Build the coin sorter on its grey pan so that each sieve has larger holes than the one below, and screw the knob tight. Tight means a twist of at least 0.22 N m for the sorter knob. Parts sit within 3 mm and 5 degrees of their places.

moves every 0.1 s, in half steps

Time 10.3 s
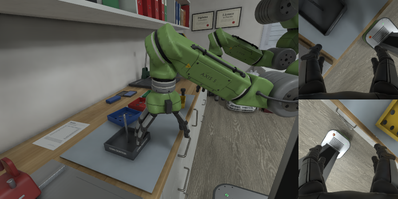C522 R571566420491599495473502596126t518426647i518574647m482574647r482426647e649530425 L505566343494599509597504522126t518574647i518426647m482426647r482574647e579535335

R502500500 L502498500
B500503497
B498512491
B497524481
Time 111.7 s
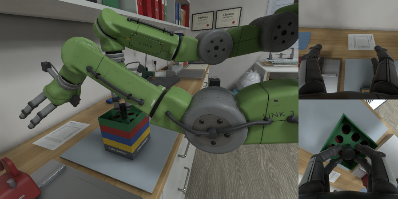C522 R473551369501600500531500405031t519477647i518524647m482524647r482476646e548507368 L418545358430564532541500591126t518574647i518426647m482426647r482574647e528534309

R504496499500388502500
R504498501500388500500
R506498500500388500500
R506498500500388500500
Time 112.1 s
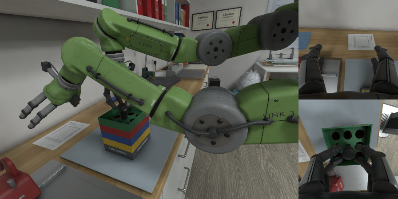C522 R473551369500600500591500458031t519477647i518524647m482524647r482476646e547508368 L418545358430564532541500591126t518574647i518426647m482426647r482574647e528534309

R504498499500388500500
R504496499500412502500
R504498499500456502500
R506500500500488500500
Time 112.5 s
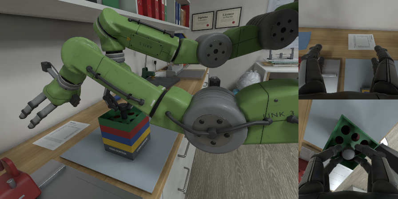C522 R473551369500600500599500517031t519477647i518524647m482524647r482476646e547509368 L418545358430564532541500591126t518574647i518426647m482426647r482574647e528534309

hold
hold
Rt500505500i500494500m500494500r500505500
Rt500511500i500489500m500489500r500510500
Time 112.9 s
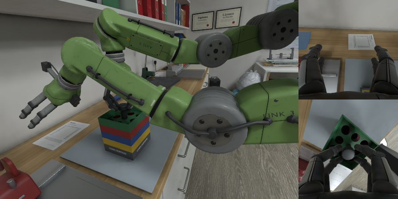C522 R473551369500600500599500517026t519479647i518521647m482521647r482478646e547509368 L418545358430564532541500591126t518574647i518426647m482426647r482574647e528534309

Rt500503499i500496499m500496499r500503499
Rt500508497i500487495m500487495r500512496
Rt500501500i500496500m500496500r500503500
Rt500498501i500502501m500502501r500499501
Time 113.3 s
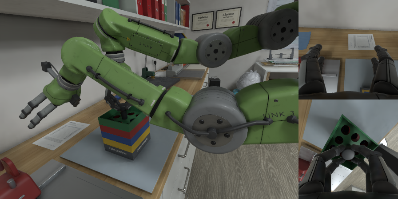C522 R473551369500600500599500517014t519485646i518515646m482515646r482484646e547509368 L418545358430564532541500591126t518574647i518426647m482426647r482574647e528534309

R504496499500524500500t500503499i500494498m500494498r500505498
R504500499500566500500t500511495i500483492m500483492r500516493
R504500499500598500500t500517492i500476488m500476488r500523489
R504498499500608502500t500514493i500478489r500521490
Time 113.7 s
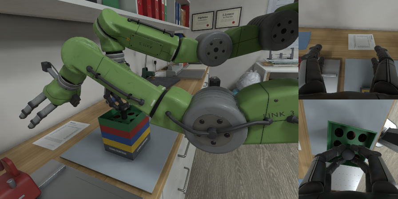C522 R473551369500600500594500466009t519487645i518513645m482513645r482486645e547508368 L418545358430564532541500591126t518574647i518426647m482426647r482574647e528534309

R504498501500610502500m500479490
R504498501500610500500
R504498501500610500500t499512495i500479490
R504498501500608502500
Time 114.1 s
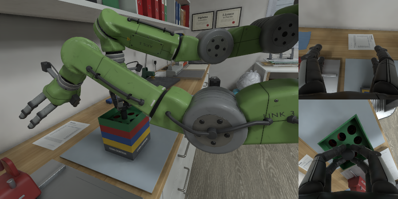C522 R473551369500600500542500409008t519488644i518513645m482513645r482486645e548507368 L418545358430564532541500591126t518574647i518426647m482426647r482574647e528534309

R504498501500610502500
R504498501500610500500
R504498501500610500500
R504498501500610500500
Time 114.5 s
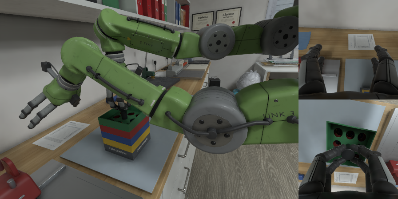C522 R473551369500600500464500407008t519488644i518512645m482513645r482486645e549504368 L418545358430564532541500591126t518574647i518426647m482426647r482574647e528534309

R504498501500608500500
R506498500500608500500
R506498500500610500500
R506498500500610500500
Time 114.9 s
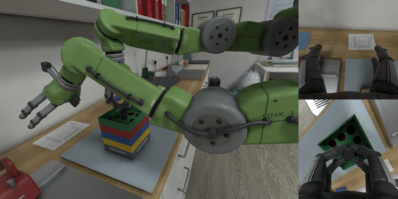C522 R472551369500600500408500461008t519488644i518512645m482513645r482486645e549500368 L418545358430564532541500591126t518574647i518426647m482426647r482574647e528534309

R506498500500610500500
R506498500500610500500
R506498500500586500500
R506498500500544500500
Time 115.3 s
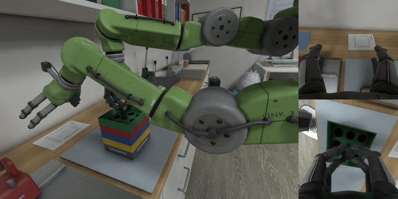C522 R472551369500600500403500526008t519488645i518512645m482513645r482486645e550495368 L418545358430564532541500591126t518574647i518426647m482426647r482574647e528534309

hold
hold
R506500500500516500500t499515493i500475487m500475487r500524488e498502499
R506502500500530500500t499520489i500469481m500468481r500531482e496512499 Le496500501
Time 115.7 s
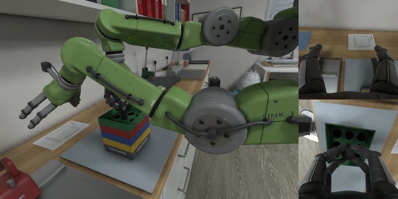C522 R472551369500600500406500535008t519488645i518512645m482513645r482486645e550495368 L418545358430564532541500591126t518574647i518426647m482426647r482574647e528534309

R506504500500536500500t499521488i500468480m500467480r500532481e494516500 Le496498501
R506506500500536500500i500467480
R506510500500536500500e496508501 Le496496501
R506512500500536498500e498504500
